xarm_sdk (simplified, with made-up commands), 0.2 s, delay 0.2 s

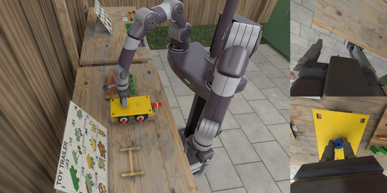R 453 -85 901, 0 0 -100, 1 -100 0, 28. L 319 412 982, 0 0 -100, 1 -100 0, 94. Base. Camera 673 668 1693, -31 -65 -69, -91 41 3
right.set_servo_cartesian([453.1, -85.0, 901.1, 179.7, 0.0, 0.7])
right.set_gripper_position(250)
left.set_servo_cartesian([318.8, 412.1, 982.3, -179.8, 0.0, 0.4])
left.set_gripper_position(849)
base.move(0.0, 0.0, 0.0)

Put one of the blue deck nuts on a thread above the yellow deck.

right.set_servo_cartesian([453.7, -85.4, 895.2, 179.7, 0.0, 0.6])
right.set_gripper_position(160)
left.set_servo_cartesian([319.0, 412.3, 982.1, -179.9, 0.0, 0.4])
left.set_gripper_position(850)
base.move(0.0, -0.2, 0.0)
